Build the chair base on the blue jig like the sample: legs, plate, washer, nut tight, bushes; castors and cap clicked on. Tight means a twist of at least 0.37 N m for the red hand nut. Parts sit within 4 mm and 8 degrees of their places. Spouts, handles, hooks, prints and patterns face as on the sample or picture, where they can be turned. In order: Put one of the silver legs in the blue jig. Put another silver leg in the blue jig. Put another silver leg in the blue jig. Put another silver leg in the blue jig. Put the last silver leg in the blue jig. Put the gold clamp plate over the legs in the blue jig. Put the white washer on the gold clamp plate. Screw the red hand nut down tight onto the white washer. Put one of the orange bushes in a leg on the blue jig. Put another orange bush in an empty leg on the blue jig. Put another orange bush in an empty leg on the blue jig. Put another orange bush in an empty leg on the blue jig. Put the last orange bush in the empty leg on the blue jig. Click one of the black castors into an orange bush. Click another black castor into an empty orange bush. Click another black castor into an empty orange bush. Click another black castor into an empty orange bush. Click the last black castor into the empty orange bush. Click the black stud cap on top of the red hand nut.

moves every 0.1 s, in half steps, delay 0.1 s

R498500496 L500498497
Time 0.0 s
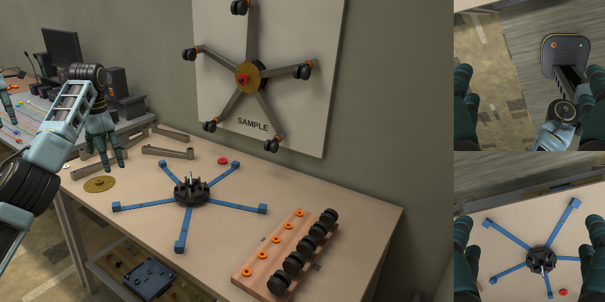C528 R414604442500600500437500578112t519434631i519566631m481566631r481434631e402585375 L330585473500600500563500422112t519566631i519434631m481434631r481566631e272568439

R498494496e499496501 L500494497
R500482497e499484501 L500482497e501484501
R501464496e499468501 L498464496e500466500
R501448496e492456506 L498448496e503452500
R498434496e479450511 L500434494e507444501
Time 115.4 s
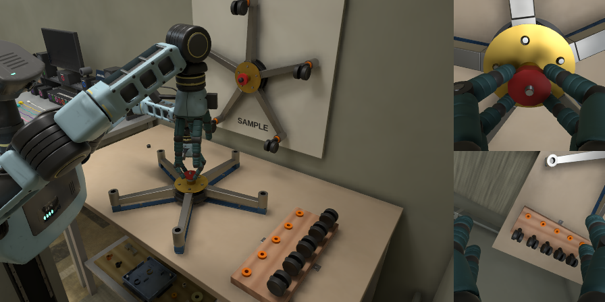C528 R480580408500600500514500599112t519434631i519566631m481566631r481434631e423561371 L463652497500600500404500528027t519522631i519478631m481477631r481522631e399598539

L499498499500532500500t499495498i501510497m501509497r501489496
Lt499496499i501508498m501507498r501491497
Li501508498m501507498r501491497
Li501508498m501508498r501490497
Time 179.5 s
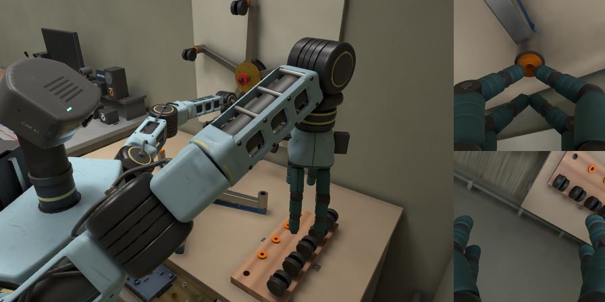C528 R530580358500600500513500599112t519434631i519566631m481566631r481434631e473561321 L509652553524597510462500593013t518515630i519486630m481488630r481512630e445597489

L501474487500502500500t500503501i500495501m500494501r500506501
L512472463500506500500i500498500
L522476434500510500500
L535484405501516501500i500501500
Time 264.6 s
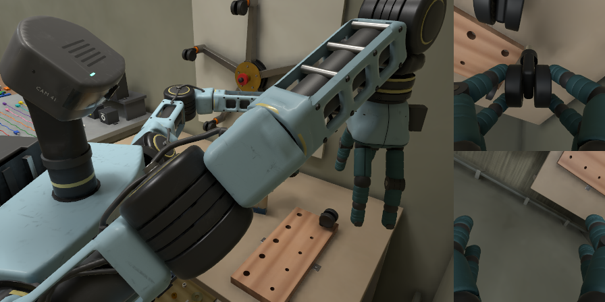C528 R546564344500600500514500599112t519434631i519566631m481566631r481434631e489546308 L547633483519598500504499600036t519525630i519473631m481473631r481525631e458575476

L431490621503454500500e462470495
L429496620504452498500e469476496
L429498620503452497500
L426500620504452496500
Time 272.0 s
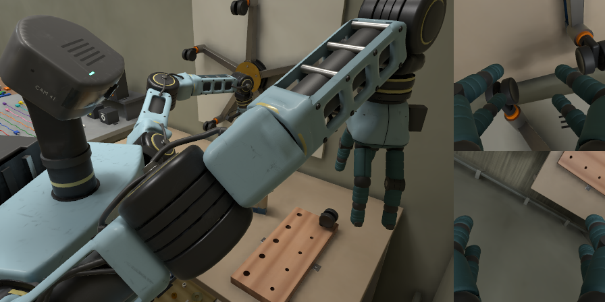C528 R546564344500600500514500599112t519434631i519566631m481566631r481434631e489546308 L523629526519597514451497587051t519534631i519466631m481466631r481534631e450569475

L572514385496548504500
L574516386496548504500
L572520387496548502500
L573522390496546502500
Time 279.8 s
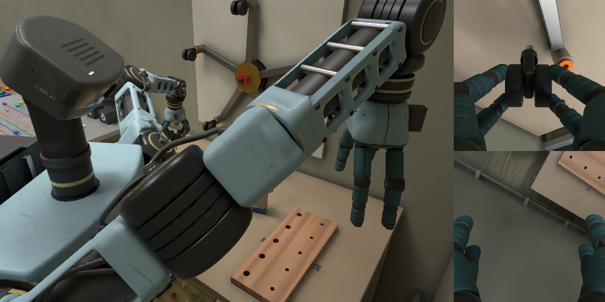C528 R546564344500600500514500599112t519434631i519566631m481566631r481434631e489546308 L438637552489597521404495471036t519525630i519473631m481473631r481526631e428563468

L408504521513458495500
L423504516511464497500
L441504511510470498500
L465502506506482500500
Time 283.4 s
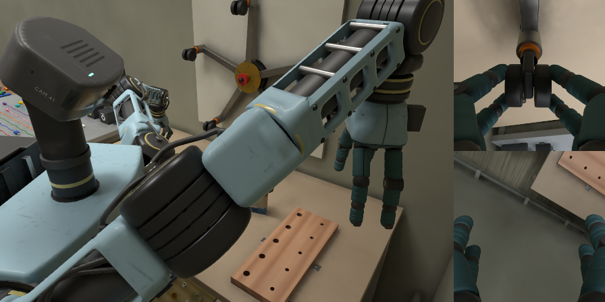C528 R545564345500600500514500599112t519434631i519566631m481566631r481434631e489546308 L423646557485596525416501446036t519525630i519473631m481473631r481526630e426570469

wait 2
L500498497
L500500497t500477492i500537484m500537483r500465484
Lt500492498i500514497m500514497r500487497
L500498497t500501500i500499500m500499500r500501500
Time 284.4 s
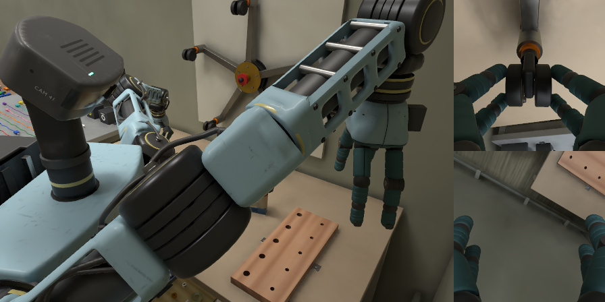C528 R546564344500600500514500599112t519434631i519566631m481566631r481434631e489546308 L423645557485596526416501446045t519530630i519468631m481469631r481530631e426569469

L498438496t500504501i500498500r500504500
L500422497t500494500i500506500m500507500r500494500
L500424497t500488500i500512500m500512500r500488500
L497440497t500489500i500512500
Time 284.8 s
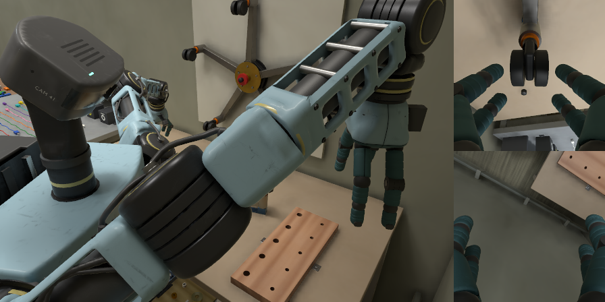C528 R546564344500600500514500599112t519434631i519566631m481566631r481434631e489546308 L423635556485595526416501446046t519531631i519468631m481469631r481531631e426564467

L499464499t500492498i500513497m500513496r500487497
Lt500497500i500504500m500504500r500496500
L499494499t500490497i500514496m500515495r500486496
Lt500501501i500499501m500499501r500502501
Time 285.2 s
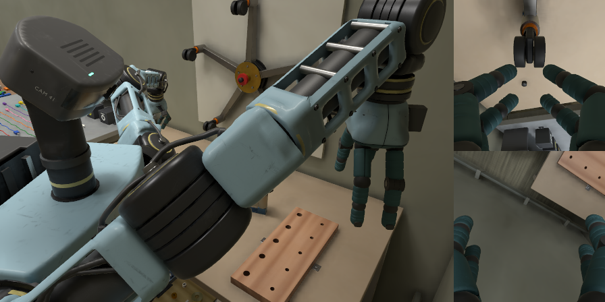C528 R546564344500600500514500599112t519434631i519566631m481566631r481434631e489546308 L423629556485596526416501446024t519521630i519480630m481481630r481519630e426562467

Li500497501m500496501
Lt500505502
Li500496501r500503501 B498501500
B492506500
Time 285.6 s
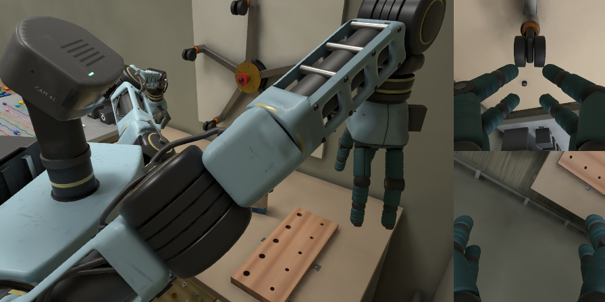C528 R546564344500600500514500599112t519434631i519566631m481566631r481434631e489546308 L423629556485595526416501446025t519522631i519480631m481480631r481521630e426562467

B484512500
B474518501
B466524501
B459529501
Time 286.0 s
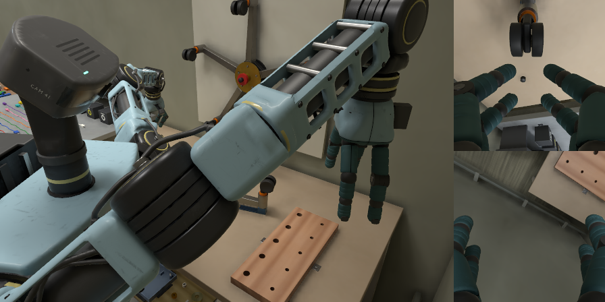C528 R539565351499600500514500599112t519434631i519566631m481566631r481434631e480546317 L416629563485595526416501446027t519522631i519479631m481479631r481521631e417563475

B454533501
B449536501
B445539501
B443540501
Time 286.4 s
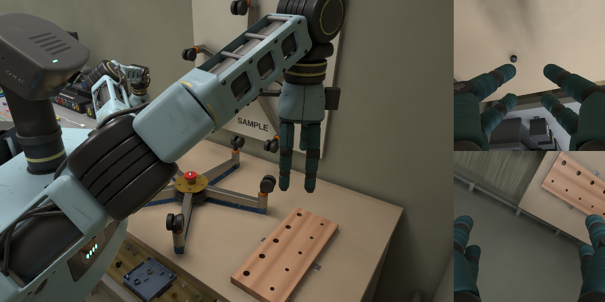C528 R521564368500600500514500599112t519434631i519566631m481566631r481434631e461546335 L397629580485595526416501445027t519522631i519479631m481479631r481521631e398562493

B443541502
B445540502
B447538501
B451535501
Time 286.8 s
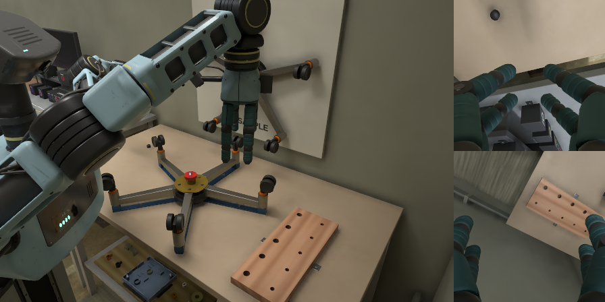C528 R499564390500600500513500599112t519434631i519566631m481566631r481434631e441546355 L374629600485596525416501445027t519522631i519479631m481479631r481521631e377562513

B456531501
B462526501
B470521501
B478516501
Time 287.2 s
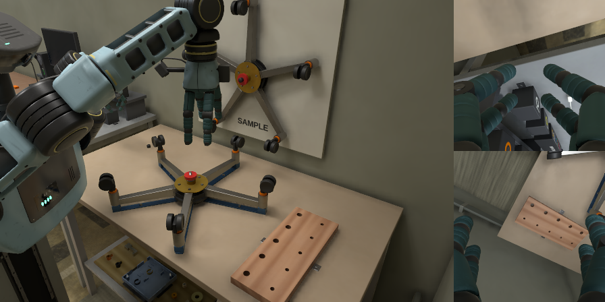C528 R483564405500600500513500599112t519434631i519566631m481566631r481434631e426546368 L358629615485596525417502445027t519522631i519479631m481479631r481521631e361562526

B487510500
hold
hold
hold
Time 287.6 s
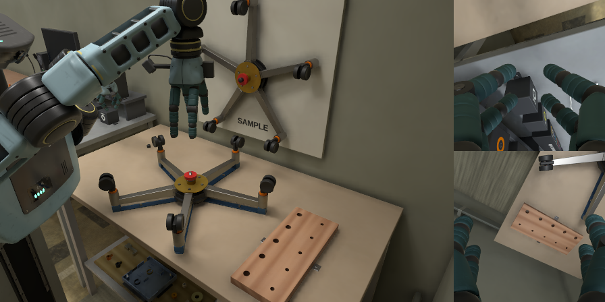C528 R479564409500600500513500599112t519434631i519566631m481566631r481434631e423546371 L353629619485596525417502445027t519522631i519479631m481479631r481521631e358562529

hold
hold
hold
hold
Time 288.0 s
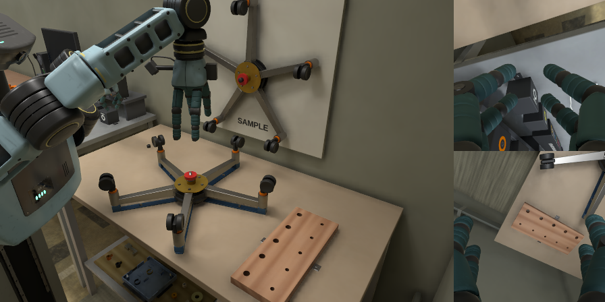C528 R480564408500600500513500599112t519434631i519566631m481566631r481434631e423546371 L354629619485596525417501445027t519522631i519479631m481479631r481521631e359562529

hold
hold
hold
hold
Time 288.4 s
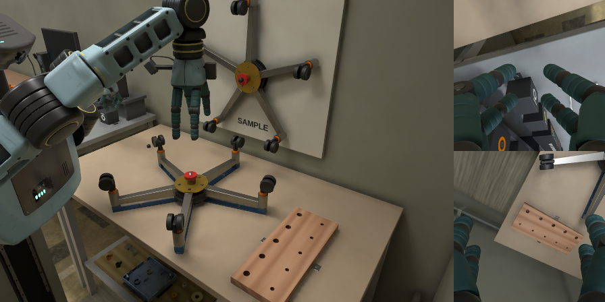C528 R480564408500600500513500599112t519434631i519566631m481566631r481434631e423546371 L354629619485595526417501445027t519522631i519479631m481479631r481521631e359562529

L510508495499502499500
L524520492497504500500
L545538487496510499500
L561554480493514499500
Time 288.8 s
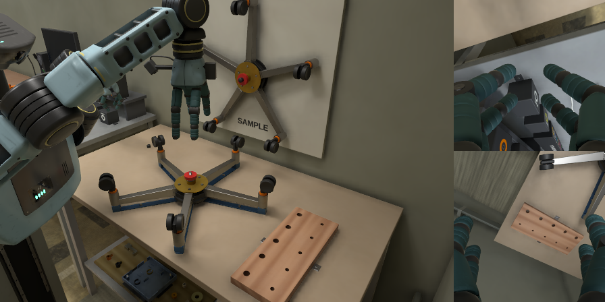C528 R479564408500600500513500599112t519434631i519566631m481566631r481434631e423546371 L357631618485596525416501446027t519522631i519479631m481479631r481521631e359562530

L575568477489520498500
L584576476484526497500
L587578476483530495500
L589578476481534494500
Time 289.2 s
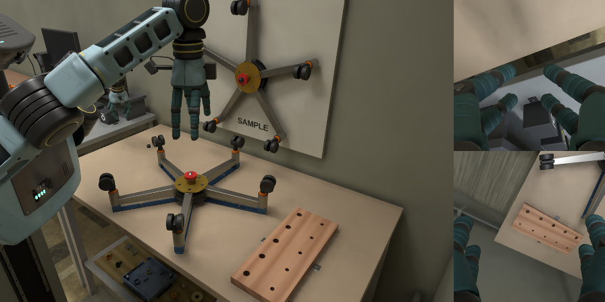C528 R480564408500600500513500599112t519434631i519566631m481566631r481434631e423546371 L370643615489597520410498457027t519522631i519479631m481479631r481521631e363566533

L591576474483534492500
L591574474483534492500
L587570476485528492500e535554521
L582564478490522493500
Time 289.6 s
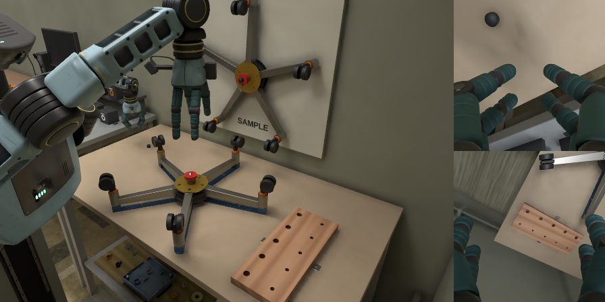C528 R480564408500600500513500599112t519434631i519566631m481566631r481434631e423546371 L386656611496599511403498476027t519522631i519479631m481479631r481521631e369574537

L564552483494514495500
L546540488497508497500
L524522492499504499500
hold
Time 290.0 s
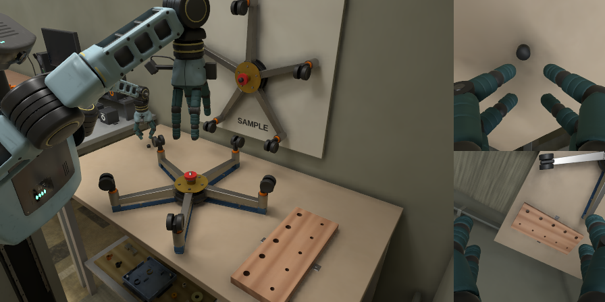C528 R480564408500600500513500599112t519434631i519566631m481566631r481434631e423546371 L397666608499600507401500484027t519522631i519479631m481479631r481521631e374579538

L501500496
hold
hold
L499516499
L499532499
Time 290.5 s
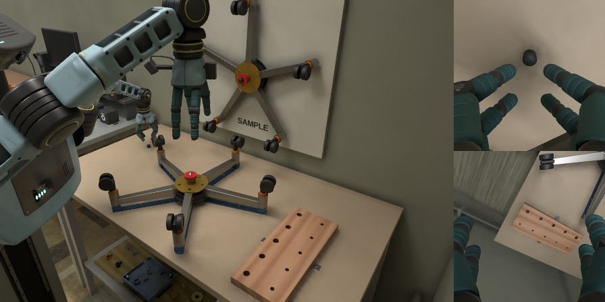C528 R480564408500600500513500599112t519434631i519566631m481566631r481434631e423546371 L397666608499600507401500484027t519522631i519479631m481479631r481521631e374579539

L499544499
L497540497t500494500i500505500m500504500r500496500
L497528497
L497516497t500494500i500505500m500504500r500496500
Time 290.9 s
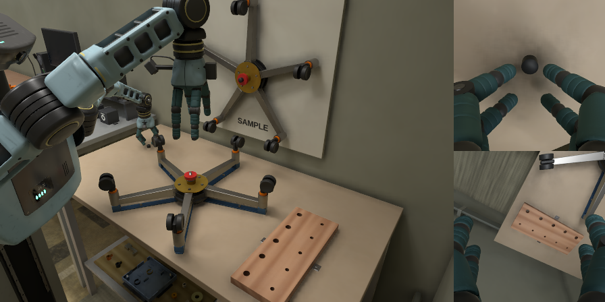C528 R480564408500600500513500599112t519434631i519566631m481566631r481434631e423546371 L397673608499600506401500484022t519519631i519481631m481480631r481520631e377583539

Lt500494500i500505500m500504500r500496500
Lt500499500i500501500m500504500r500496500
Li500499500m500504501r500496501
Lm500504500r500496500
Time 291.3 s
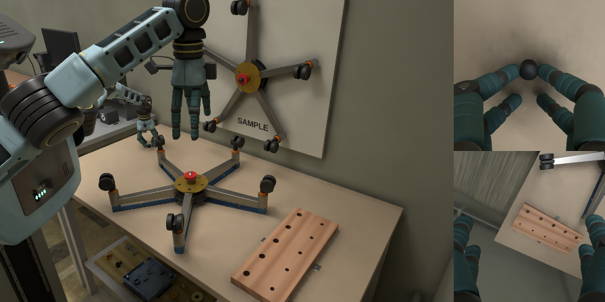C528 R480564408500600500513500599112t519434631i519566631m481566631r481434631e423546371 L397675608499600507401500484017t519515632i519483631m481485631r481515631e377584539

Lm500505500r500495500
Li500501500m500505500r500495500
Lm500505500r500495500
Lm500505500r500495500
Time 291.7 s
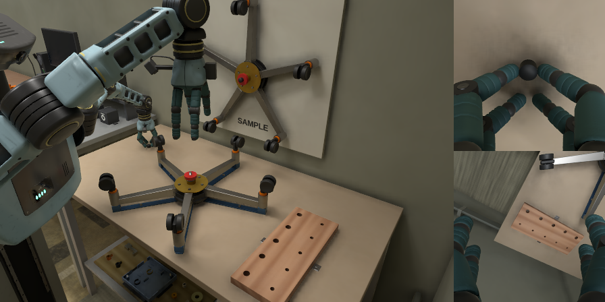C528 R480564408500600500513500599112t519434631i519566631m481566631r481434631e423546372 L397675608499600507401500484018t519516631i519482631m481490631r481510631e377584539

Lm500505500r500495500
Lt500495498i500507497m500505497r500495497
Lt500491496i500513495m500510494r500490494
Lt500488495i500517493m500514491r500486491
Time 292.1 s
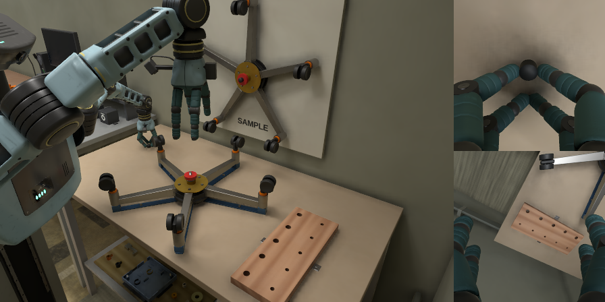C528 R480564408500600500513500599112t519434631i519566631m481566631r481434631e423546372 L397675608499600507401500484014t519514631i519483631m481494630r481506630e377584539

Lm500514493r500486493
Lt500490496
Lt500491497
hold
hold
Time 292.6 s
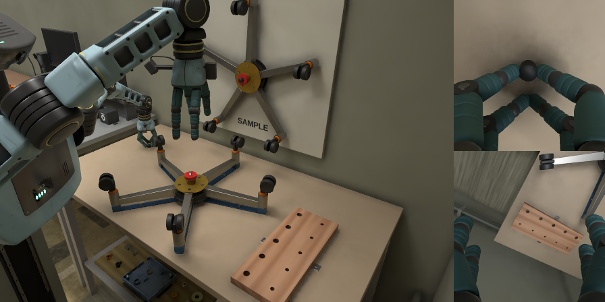C528 R480564408500600500513500599112t519434631i519566631m481566631r481434631e423546371 L397675608499600507401500484014t519513630i519484631m481494630r481506630e377584539

L500482497
L504464496501502499500
L522448488501508499500
L543442477500514500500
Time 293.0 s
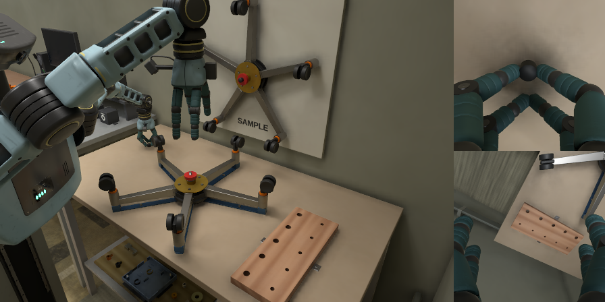C528 R480564408500600500513500599112t519434631i519566631m481566631r481434631e423546371 L398672608499600507401500485014t519513630i519484631m481494630r481506630e375580539

L570440458499522501500e490464493
L588442445499530501500
L597446432499536499500
L598450424499538499500
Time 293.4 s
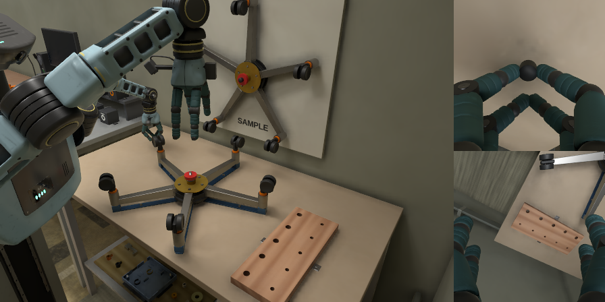C528 R480564408500600500513500599112t519434631i519566631m481566631r481434631e423546371 L410662601499600507400499498014t519513630i519484631m481494630r481506630e373573538

L595454416499540499500
L592458411499542499500
L587462404497544497500e498486496
L583464400496544499500e497494497
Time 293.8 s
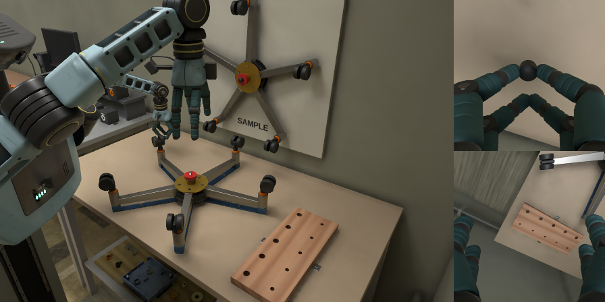C528 R480564408500600500513500599112t519434631i519566631m481566631r481434631e423546371 L427654587501600507402499522014t519513630i519484631m481494630r481506630e373568536

L578466393496544499500
L575466390499544499500
L571470386499542499500
L565472384499542499500
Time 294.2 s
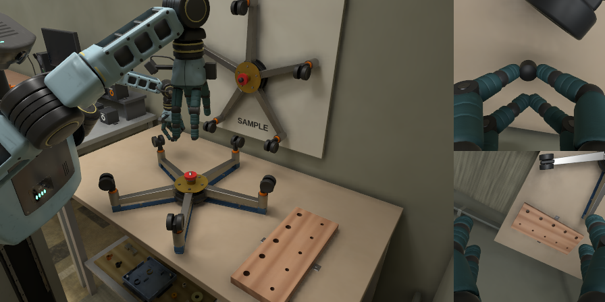C528 R480564408500600500513500599112t519434631i519566631m481566631r481434631e423546371 L440649569503600506412500547014t519513630i519484631m481494630r481506630e373567536

L561476380497542497500
L556478378497542497500
L553480376499540499500e524518509
L551482376499540499500
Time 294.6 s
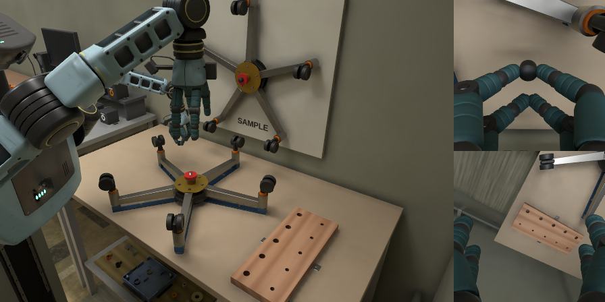C528 R480564408500600500513500599112t519434631i519566631m481566631r481434631e423546371 L451645549505600504426501567014t519513630i519484631m481494630r481506630e376567536

L548486373499538499500
L543490372499538499500
L540494369499536499500
L538498369499534499500
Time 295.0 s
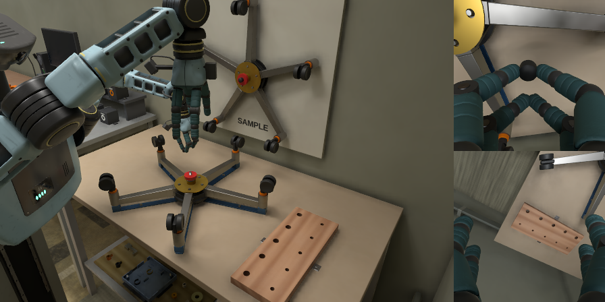C528 R480564408500600500513500599112t519434631i519566631m481566631r481434631e423546372 L459642527506600503443500582014t519513630i519484631m481494630r481506630e384572538

L534504374499530499500
L530508381499526499500
L521512403499520499500
L514514429500514497500
